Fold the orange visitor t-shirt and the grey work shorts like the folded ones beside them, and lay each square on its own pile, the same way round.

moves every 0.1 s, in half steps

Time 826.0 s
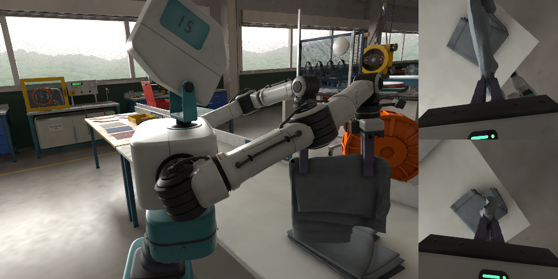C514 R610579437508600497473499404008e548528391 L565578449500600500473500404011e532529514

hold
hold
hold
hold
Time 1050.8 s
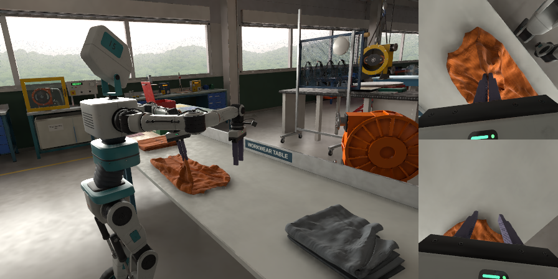C514 R528612571500600500454500411060e478546514 L458618606520598499402520506004e402552668

L532530522507510489500
L530532519507510489500
L530534519507510489500
L528536519505510489500
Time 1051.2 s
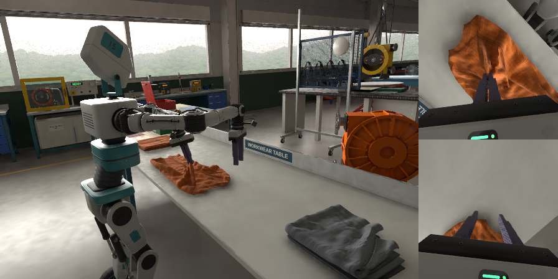C514 R528612571500600500454500411060e478545514 L465625610528596503405527515004e402554669

L528538519505510489500
L527538517507510489500
L523538514506508491500
L520536511504506493500
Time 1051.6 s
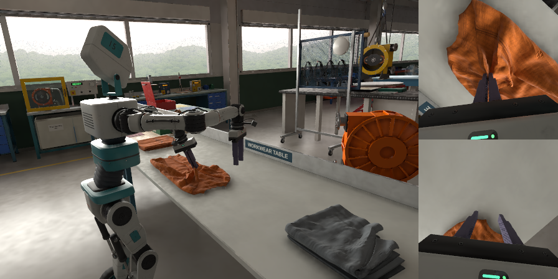C514 R528612571500600500454500411060e478545514 L471634614535594504408533523004e401558669

L518532510504506493500
L514526509504506493500
L511520507503504495500
L507514506
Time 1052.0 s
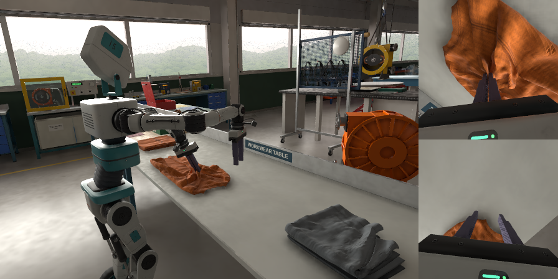C514 R528612571500600500454500411060e478545514 L474640616539592505411537527004e401561669

L503510503500502498500
hold
hold
hold
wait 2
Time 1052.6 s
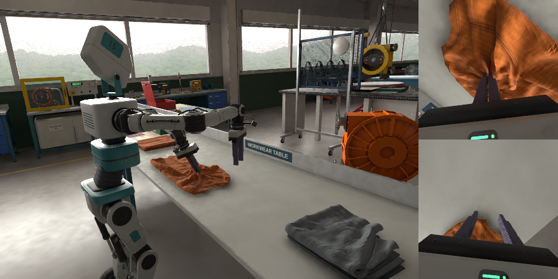C514 R528612571500600500454500411060e478545514 L474641616540591505412537528004e400562669

L504504501499502504500
L508510500498502508500
L510516500497502512500
L512518501497504514500
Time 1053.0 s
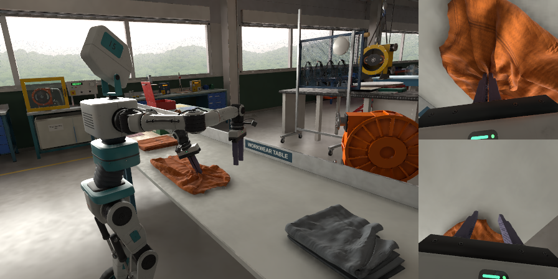C514 R528612571500600500454500411060e478545514 L476643617535594504410533529004e401563667

L512514501497504514500
L508512502498504510510
L506506499
L506498499500500502522
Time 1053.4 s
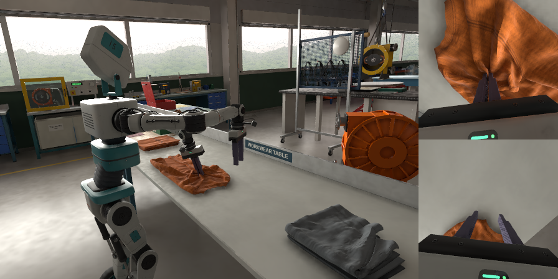C514 R528612571500600500454500411060e478545514 L478645617528596501409526531010e402564663

L509494498
L511494496500500500513
L511494496
L511492496500500498504
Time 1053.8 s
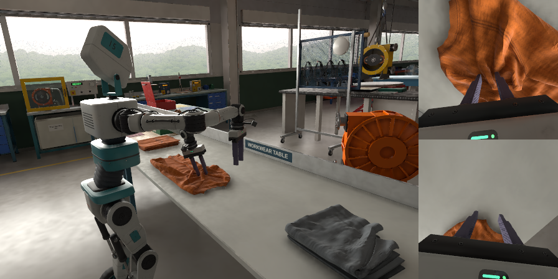C514 R528612571500600500454500411060e478545514 L480644616527596501408526530039e403564661

L509490496
L507490497
R499500506500502500500 L500488500500498502500
R497500512500504500500 L496484501499496504503
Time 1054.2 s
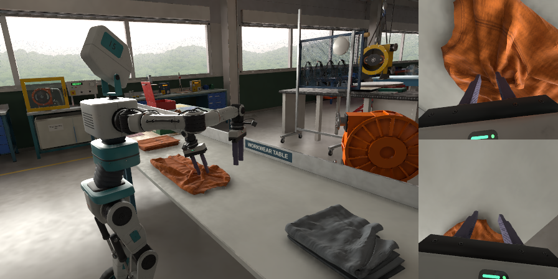C514 R527612571500600500453500412060e478545514 L481642616528596501408526530044e404563660

R495502523500508498500 L490472500497492503500
R490504535502514499497 L484460498497488505503e502474511
R488504544503518497500 L479452501496482507500e501466513
R485504554503520497500 L472450504494478509500
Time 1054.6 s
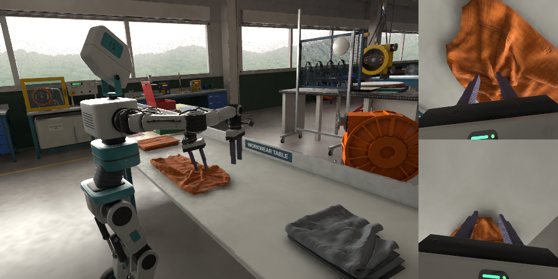C514 R526613578502600501445502417060e480546517 L478634616524597501405523521050e404558662

R482506561503520497500 L468458507494474509500
R480508567502520499500 L465468510496470509500
R478508567502518500500 L463476510496468507500
R479510565502516500500 L462478514496466507503
